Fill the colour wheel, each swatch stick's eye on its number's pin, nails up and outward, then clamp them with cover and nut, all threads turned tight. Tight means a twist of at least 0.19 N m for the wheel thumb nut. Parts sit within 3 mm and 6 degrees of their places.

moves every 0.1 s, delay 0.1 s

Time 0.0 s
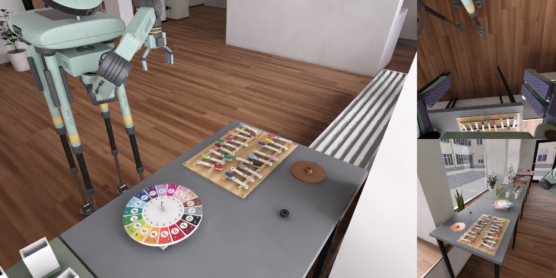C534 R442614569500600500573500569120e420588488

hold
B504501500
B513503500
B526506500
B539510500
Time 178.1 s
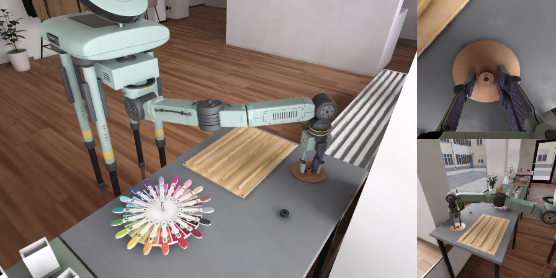C534 R592668455500600500598500518039e503620465

R500500500
hold
hold
hold
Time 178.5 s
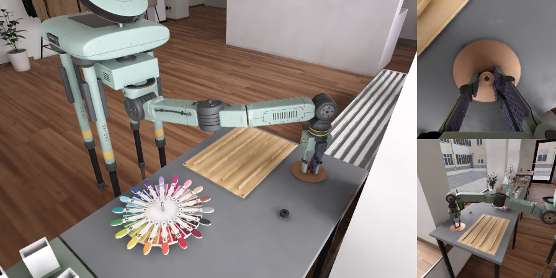C534 R592668455500600500598500518024e503620465

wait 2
R500498500
R500496500
R499492500
R498488499
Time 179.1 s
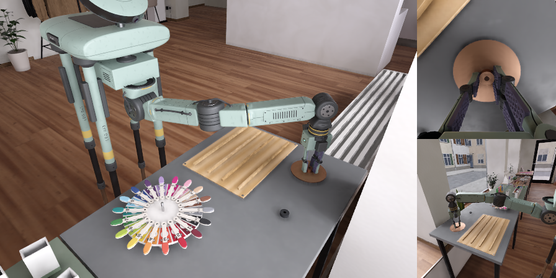C534 R592668455500600500598500518024e503620465

R493484497
R485482493
R472483487
R461484482
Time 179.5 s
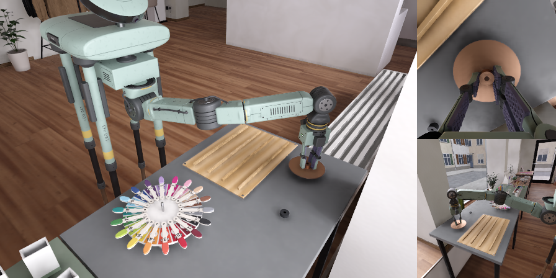C534 R588661453500600499598500518024e500617462

R450485477
R443486474
R438488471
R436488470
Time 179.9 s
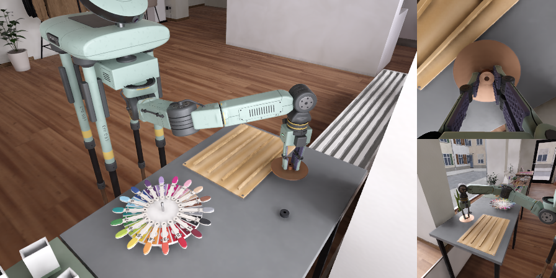C534 R567656444501600499598499518024e481613446

R436488470
R437488471
R436489471
R436489470
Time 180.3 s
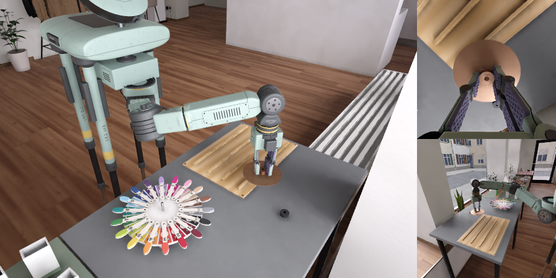C534 R541651431501600500598499518024e455610435

R436488470
R437488471
R436489470
R436489470
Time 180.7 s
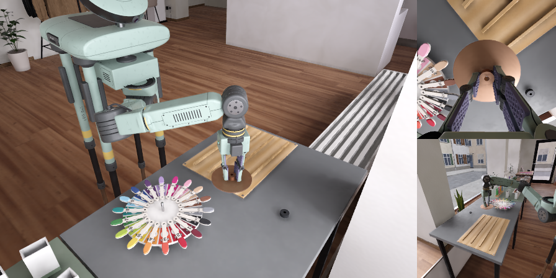C534 R515646419501600500598500518024e431609431

R436488470e449496509
R437489471e451487515
R438491471e455489516
R442494473e460498514
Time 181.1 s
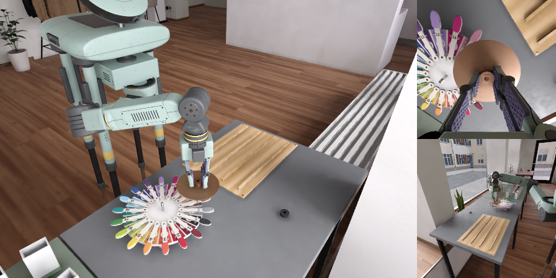C534 R489642407500600500598500518024e409607435

R452500478e469505510
R461505482
R472509487
R483510492
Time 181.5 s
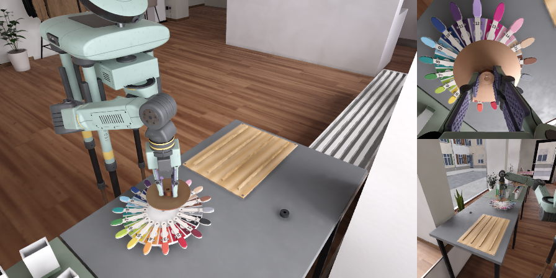C534 R469643398500600500598500518024e394609440

R492508496
R497505499
hold
hold
